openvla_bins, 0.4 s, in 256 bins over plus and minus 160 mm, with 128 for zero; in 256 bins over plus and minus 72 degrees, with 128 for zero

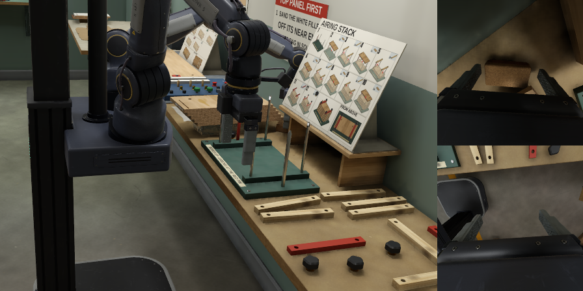R 37 4 1083, -8 93 36, 32 37 -87, 110. L 251 -89 1863, -8 93 36, -32 32 -89, 110. Base. Camera 606, 8 -93 -36

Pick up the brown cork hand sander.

128 128 128 128 128 128 255 127 142 133 128 127 128 162 128 128 128
